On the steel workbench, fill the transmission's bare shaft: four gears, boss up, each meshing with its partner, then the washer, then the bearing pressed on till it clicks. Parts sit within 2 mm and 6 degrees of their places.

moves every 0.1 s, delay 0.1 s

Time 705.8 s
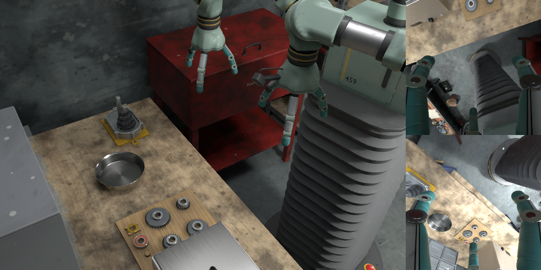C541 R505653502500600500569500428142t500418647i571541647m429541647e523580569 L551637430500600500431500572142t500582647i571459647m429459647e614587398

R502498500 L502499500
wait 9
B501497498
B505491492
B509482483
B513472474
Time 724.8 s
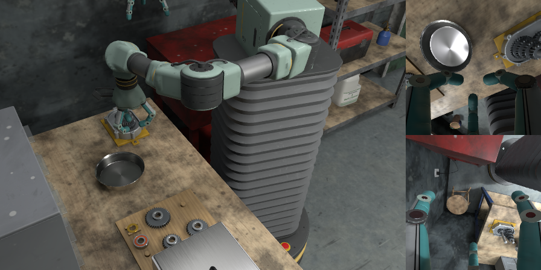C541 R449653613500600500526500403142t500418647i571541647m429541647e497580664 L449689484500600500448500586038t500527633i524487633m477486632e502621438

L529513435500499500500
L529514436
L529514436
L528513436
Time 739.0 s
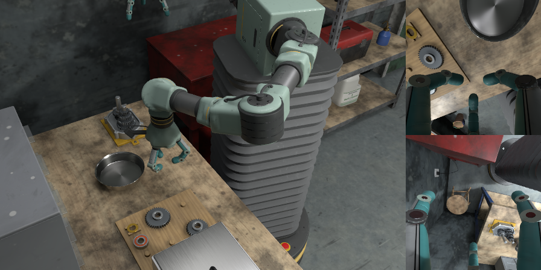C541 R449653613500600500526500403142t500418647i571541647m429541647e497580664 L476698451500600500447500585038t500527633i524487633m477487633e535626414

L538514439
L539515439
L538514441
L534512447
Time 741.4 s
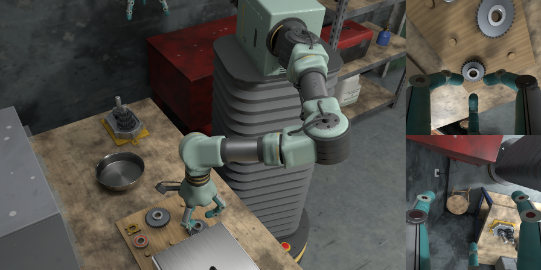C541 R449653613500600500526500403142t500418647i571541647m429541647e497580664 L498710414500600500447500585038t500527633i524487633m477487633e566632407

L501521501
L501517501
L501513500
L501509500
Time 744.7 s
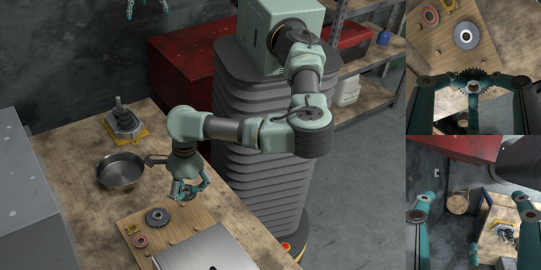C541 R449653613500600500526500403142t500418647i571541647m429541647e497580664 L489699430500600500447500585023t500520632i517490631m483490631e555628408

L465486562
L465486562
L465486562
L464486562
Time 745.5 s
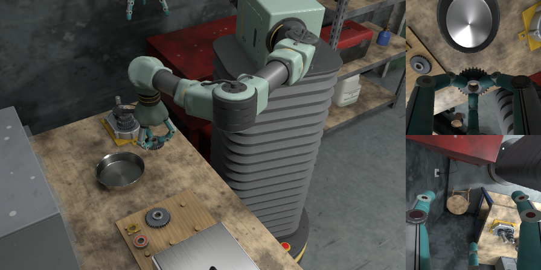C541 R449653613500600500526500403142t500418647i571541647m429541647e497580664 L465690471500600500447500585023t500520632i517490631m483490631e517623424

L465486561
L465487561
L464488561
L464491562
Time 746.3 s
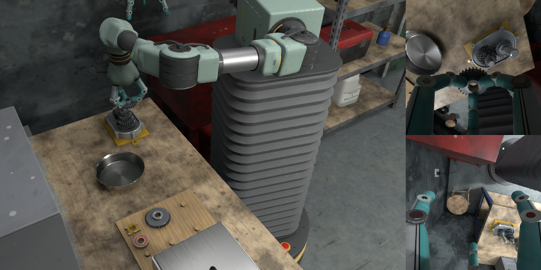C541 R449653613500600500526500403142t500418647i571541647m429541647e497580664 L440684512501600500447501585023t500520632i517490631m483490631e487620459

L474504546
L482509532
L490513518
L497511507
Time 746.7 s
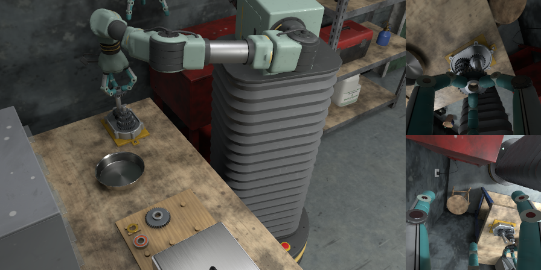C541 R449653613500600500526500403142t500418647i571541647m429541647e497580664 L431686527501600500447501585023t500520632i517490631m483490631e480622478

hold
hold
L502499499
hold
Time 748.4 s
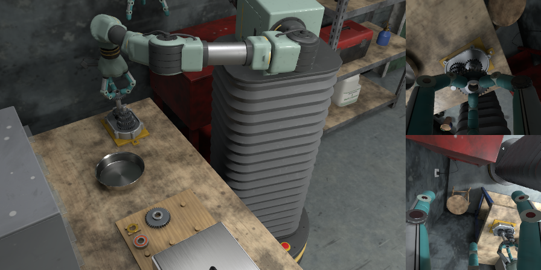C541 R449653613500600500526500403142t500418647i571541647m429541647e497580664 L429691530500600500447500584023t500520632i517490631m483490631e480625480

L502505499
L502506499
L502508499
L501512499
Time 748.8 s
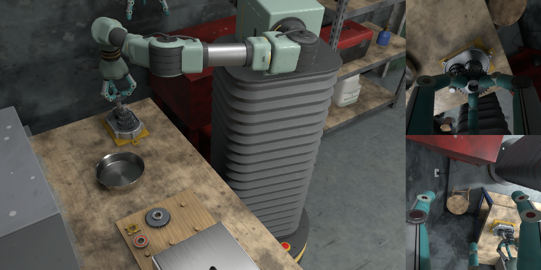C541 R449653613500600500526500403142t500418647i571541647m429541647e497580664 L430694530500600500446500584023t500520632i517490631m483490631e480626480

L501515499
L501518499
L501518499
L501516499
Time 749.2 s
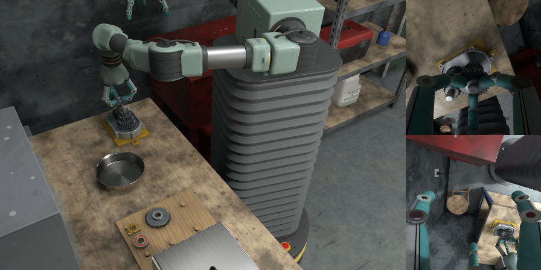C541 R449653613500600500526500403142t500418647i571541647m429541647e497580664 L430699530500600500446500584023t500520632i517490631m483490631e480630480

L501512499
L502509499
L502509499
hold
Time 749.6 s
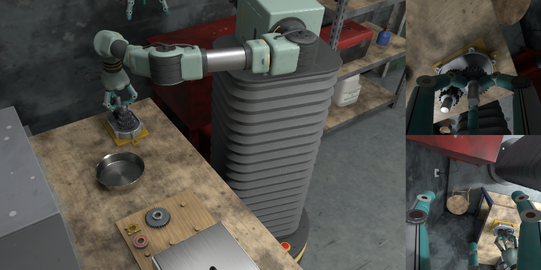C541 R449653613500600500526500403142t500418647i571541647m429541647e497580664 L430704530500600500447500584023t500520632i517490631m483490631e479633480

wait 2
L501500499t500486490i481513484m519513484
L501499499t500495497i493505496m508505496
Lt500501500i500500501m500500501
L501498499t500502500i502499500m498499500
Lt500503500i503498500m497498500
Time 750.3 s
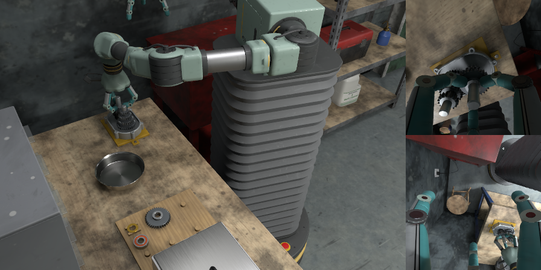C541 R449653613500600500526500403142t500418647i571541647m429541647e497580664 L430705530500600500446500584024t500521632i517490632m483490632e479634480

L501496500t500504500i503498500m497498500
L502486500t500505500i505497500m495497500
L502473499i503498501
L503456496t500502501
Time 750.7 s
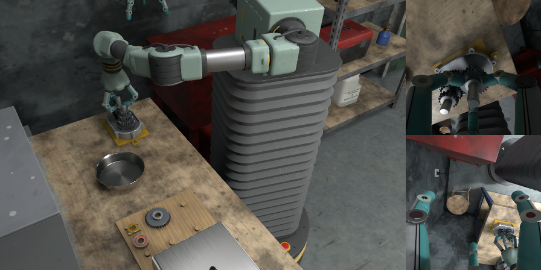C541 R449653613500600500526500403142t500418647i571541647m429541647e497580664 L429703530500600500446500584035t500526632i522487632m478487632e479633480

L506446490m499500501
L513450474i501500500
L520464456
L525481440500500499500
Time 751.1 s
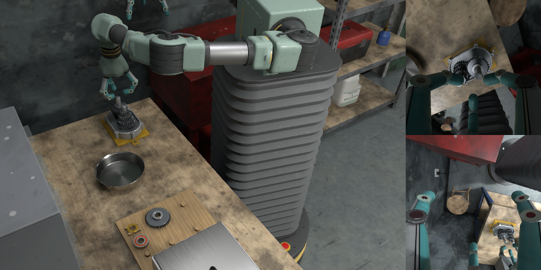C541 R449653614500600500526500403142t500418647i571541647m429541647e497580664 L431688526499600500447500585038t500527633i523487633m477487633e481623477

L528493433
L529503431e528503441
L529508432e531507443
L528512433e533512446
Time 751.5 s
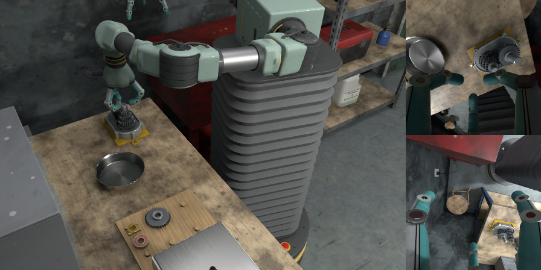C541 R449653613500600500526500403142t500418647i571541647m429541647e497580664 L440686504499600500447500585038t500527633i524487633m477487633e489619457

L528514434e535510450
L528516434
L529518434
L528518434
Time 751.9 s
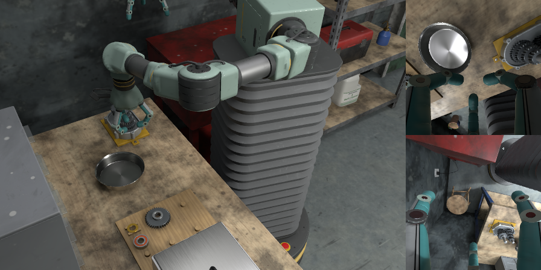C541 R449653613500600500526500403142t500418647i571541647m429541647e497580664 L448691482500600500447500585038t500527633i524487633m477487633e500623439

L528518433
L528517433
L528517434
L528517434
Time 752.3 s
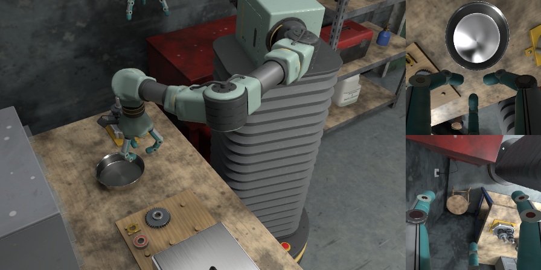C541 R449653613500600500526500403142t500418647i571541647m429541647e497580664 L457697460500600500447500585038t500527633i524487633m477487633e515626425

L528518435
L528518434
L527517436
L524515443
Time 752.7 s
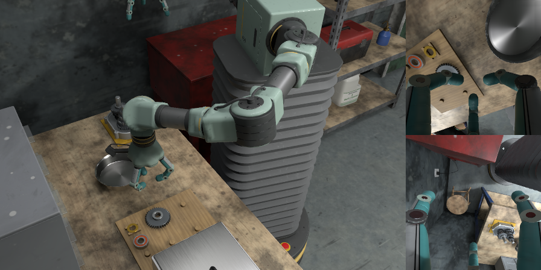C541 R449653613500600500526500403142t500418647i571541647m429541647e497580664 L465703438500600500447500585038t500527633i524487633m477487633e529629416

L520512453
L513507470
L507503485
hold
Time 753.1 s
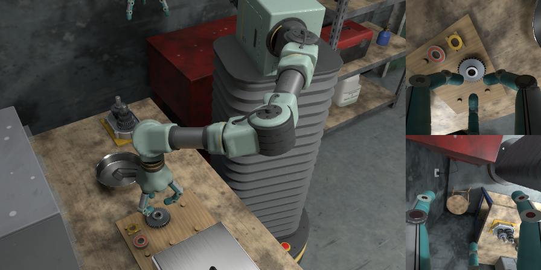C541 R449653613500600500526500403142t500418647i571541647m429541647e497580664 L471707424500600500447500585038t500527633i524487633m477487633e538631412

hold
hold
hold
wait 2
L500498502
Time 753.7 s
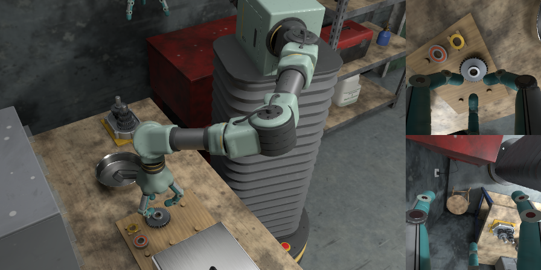C541 R449653613500600500526500403142t500418647i571541647m429541647e497580664 L471707423500600500447500585038t500527633i524487633m477487633e539631412

hold
hold
hold
hold
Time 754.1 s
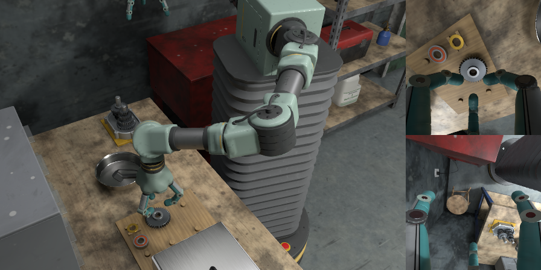C541 R449653613500600500526500403142t500418647i571541647m429541647e497580664 L471707423500600500447500585038t500527633i524487633m477487633e539631412

L501508501
L501517500
L501524500
L501524500
L501521501
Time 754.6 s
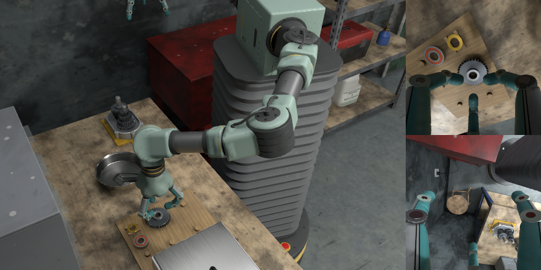C541 R449653613500600500526500403142t500418647i571541647m429541647e497580664 L471712423500600500447500585038t500527633i524487633m477487633e538633412

L501518501
L501513501
L501509500
L501504500
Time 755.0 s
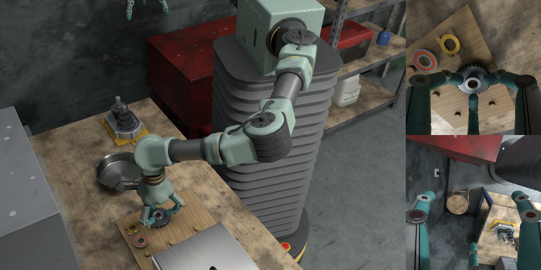C541 R449653613500600500526500403142t500418647i571541647m429541647e497580664 L471719424500600500447500585038t500527633i524487633m477487633e537636413

hold
hold
Lt500495500i496502500m504502500
L501501500
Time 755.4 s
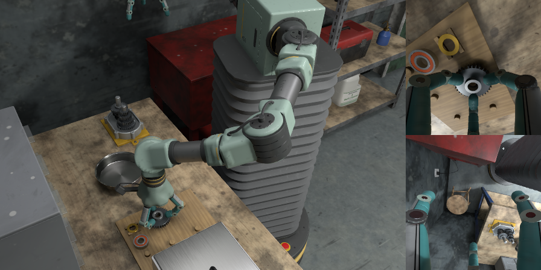C541 R449653613500600500526500403142t500418647i571541647m429541647e497580664 L471720423500600500447500585038t500527633i523487633m477487633e537637413

Lt500495500i496502500m504502500
Lt500497500i496502500m504502500
Lt500498500i496502500m504502500
Lt500498500i496502500m504502500
Lt500501500i499500500m501500500
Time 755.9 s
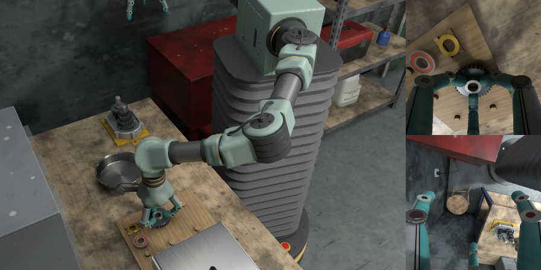C541 R449653613500600500526500403142t500418647i571541647m429541647e497580664 L471720423500600500447500585026t500521633i518490633m482490633e537637413

Lt500493496i489506493m511506493
Lt500485490i480512484m520512484
Lt500480486i474515476m526515476
L501496501
L501491501
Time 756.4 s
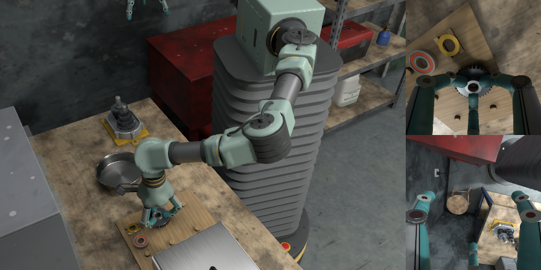C541 R449653613500600500526500403142t500418647i571541647m429541647e497580664 L471720423500600500447500585023t500520631i517490631m483490631e537637413

L501481501
L501470501
L498459507
L494452518500501500500
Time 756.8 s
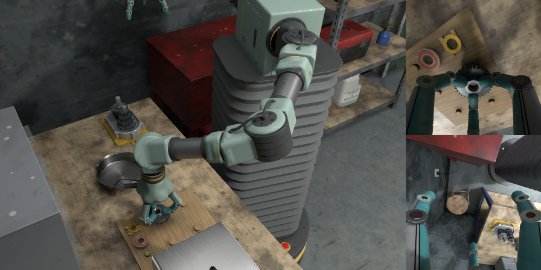C541 R449653613500600500526500403142t500418647i571541647m429541647e497580664 L471715423500600500447500584023t500520632i517490631m483490631e538635413

L488452532
L483458545500502500500
L480467555
L478475560500502500500
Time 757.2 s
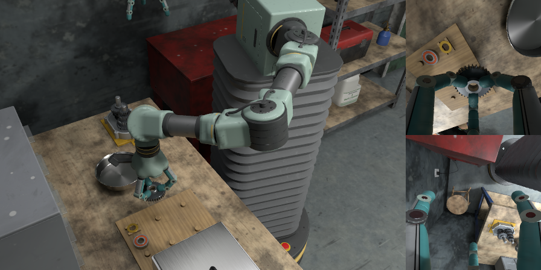C541 R449653613500600500526500403142t500418647i571541647m429541647e497580664 L467701434500600500448500585023t500520632i517490631m483490631e535629414

L477480563
L477482563
L477483564500501500500
L477483563
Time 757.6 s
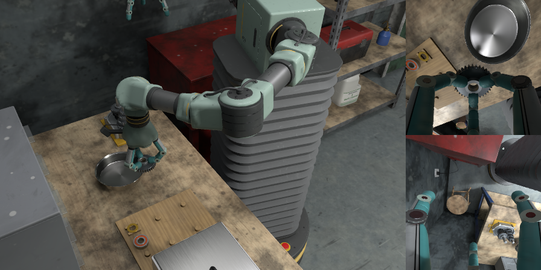C541 R449653613500600500526500403142t500418647i571541647m429541647e497580664 L459694454500600500449500586023t500520632i517490631m483490631e523625420

L477483563501502500500
L477484563
L476483563501502500500
L477484563
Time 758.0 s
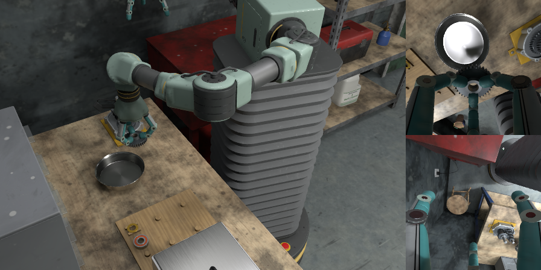C541 R449653613500600500526500403142t500418647i571541647m429541647e497580664 L451690475500600500451500587023t500520632i517490631m483490631e509623430

L477484563500502501500
L477486563
L477488563
L477492564500501500500
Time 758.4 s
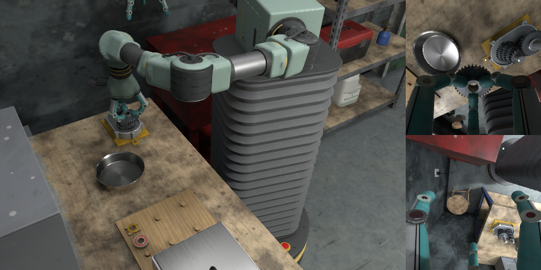C541 R449653613500600500526500403142t500418647i571541647m429541647e497580664 L443685496500600500452500588023t500520632i517490631m483490631e496620445

L477495564
L477498563500502500500
L479501558
L481503552
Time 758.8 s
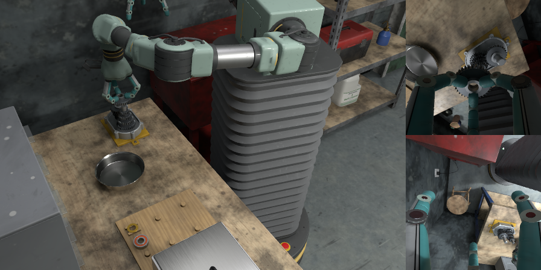C541 R449653613500600500526500403142t500418647i571541647m429541647e497580664 L435684517501600500453501588023t500520632i517490631m483490631e485620464

L486506539501501501500
L492511524
L497512511
hold
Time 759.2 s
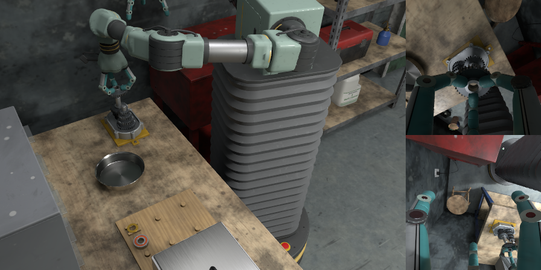C541 R449653614500600500526500403142t500418647i571541647m429541647e497580664 L430687530501600500454500589023t500520632i517490631m483490631e480622479

hold
hold
hold
hold
